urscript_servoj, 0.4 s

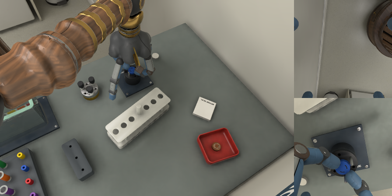R joints 39 98 -103 112 92 -75 -82, 622 -123 55, 0 0 -100, -90 45 0, 20, tips 0 -20 163, 116 0 176, 0 20 163, -117 0 177. L joints -102 -66 103 136 82 -115 144, 467 357 109, 0 -1 -100, 0 -100 1, 195, tips 0 110 179, 110 0 179, 0 -110 179, -110 0 179. Torso joints 264. Base. Camera 688 -595 688, -1 50 -86, 100 6 2
servoj([0.6788, 1.7100, -1.7978, 1.9480, 1.6141, -1.3095, -1.4315]) # right
rq_move(228) # right
set_thumb([0.000, -0.020, 0.163]) # right
set_index([0.116, 0.000, 0.176]) # right
set_middle([0.000, 0.020, 0.163]) # right
set_ring([-0.117, 0.000, 0.177]) # right
servoj([-1.7889, -1.1557, 1.7998, 2.3746, 1.4249, -2.0148, 2.5107]) # left
rq_move(0) # left
set_thumb([0.000, 0.110, 0.179]) # left
set_index([0.110, 0.000, 0.179]) # left
set_middle([0.000, -0.110, 0.179]) # left
set_ring([-0.110, 0.000, 0.179]) # left
set_torso([0.264])
set_base([0.000, 0.000, 0.0000])

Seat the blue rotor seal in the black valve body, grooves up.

servoj([0.6782, 1.7096, -1.7990, 1.9470, 1.6136, -1.3097, -1.4316]) # right
rq_move(217) # right
set_thumb([0.000, -0.024, 0.163]) # right
set_index([0.117, 0.000, 0.176]) # right
set_middle([0.000, 0.024, 0.162]) # right
set_ring([-0.116, 0.000, 0.177]) # right
